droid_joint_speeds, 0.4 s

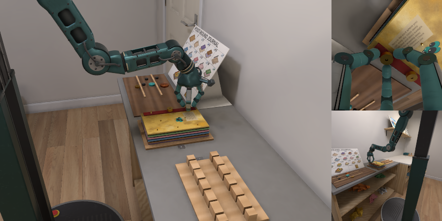R joints -1 18 81 8 -59 169, 550 23 76, 0 1 -100, -98 -19 0, 29, tips 0 -23 152, 20 11 151, -20 12 152. Torso joints 785. Base. Camera 212 -948 630, 21 84 -49, 97 -25 0

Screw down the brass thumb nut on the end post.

[0.17, 0.12, -0.19, 0.82, -0.34, -1.40, 0.77, 0.000, -0.005, 0.003, 0.005, 0.002, 0.003, -0.003, 0.000, 0.000, 0.000, 0.000, 0.000, 0.000]
